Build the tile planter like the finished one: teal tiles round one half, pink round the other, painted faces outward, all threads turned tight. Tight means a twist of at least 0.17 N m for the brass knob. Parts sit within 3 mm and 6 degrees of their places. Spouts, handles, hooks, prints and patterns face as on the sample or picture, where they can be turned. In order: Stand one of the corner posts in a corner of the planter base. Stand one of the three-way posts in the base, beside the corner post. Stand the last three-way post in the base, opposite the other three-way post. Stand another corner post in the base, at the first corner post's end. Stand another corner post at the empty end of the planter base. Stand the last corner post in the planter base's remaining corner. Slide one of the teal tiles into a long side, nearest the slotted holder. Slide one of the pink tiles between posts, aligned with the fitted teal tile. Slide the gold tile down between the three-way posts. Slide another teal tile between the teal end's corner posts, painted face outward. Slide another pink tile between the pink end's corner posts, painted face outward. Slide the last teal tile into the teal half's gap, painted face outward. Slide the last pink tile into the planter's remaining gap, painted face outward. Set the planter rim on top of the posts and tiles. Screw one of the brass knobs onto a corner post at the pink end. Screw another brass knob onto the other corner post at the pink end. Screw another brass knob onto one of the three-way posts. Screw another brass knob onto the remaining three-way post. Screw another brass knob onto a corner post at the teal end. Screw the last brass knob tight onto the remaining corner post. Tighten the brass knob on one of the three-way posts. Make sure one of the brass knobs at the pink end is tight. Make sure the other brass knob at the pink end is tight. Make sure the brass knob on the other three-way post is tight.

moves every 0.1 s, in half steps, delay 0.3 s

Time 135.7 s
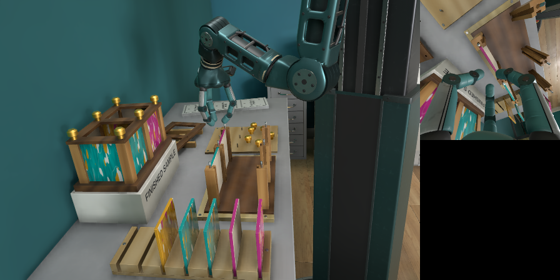C524 R495581479501600492533493406027t500478653i519511653m481511653e549546431

hold
hold
hold
B500500499
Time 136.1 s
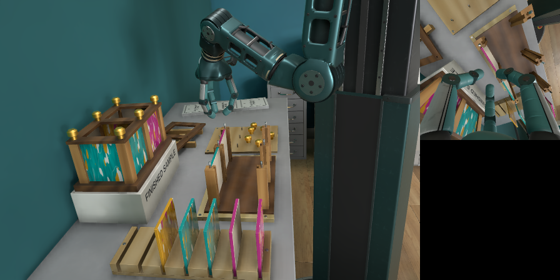C524 R496576479500600500532500405028t500478653i519511653m481511653e551547429

B500500495
B500500488
B500500481
B500500474
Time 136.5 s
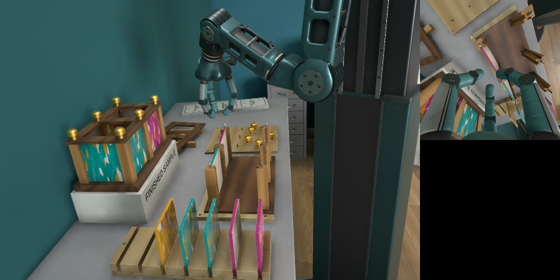C524 R496576479500600500532500405028t500478653i519511653m481511653e551547429

B501500468
B501500462
B500500458
B499500453
